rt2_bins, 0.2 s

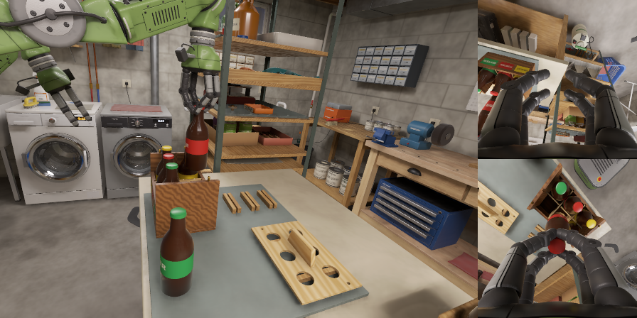R 652 -36 324, -1 0 -100, -71 71 0, 0, tips 19 -6 146, 18 4 146, -18 4 146, -18 -7 146. L 342 189 239, 44 0 -90, -21 97 -10, 23, tips 19 20 146, 18 -20 147, -18 -20 146, -18 20 146. Base. Camera 505 -670 431, 38 86 -34, 93 -36 11

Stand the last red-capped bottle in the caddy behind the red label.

0 127 137 106 128 128 128 255 128 128 128 128 128 128 128 128 128 128 128 128 128 128 128 128 128 128 208 128 128 128 128 128 128 128 128 128 128 128 128 128 128 128
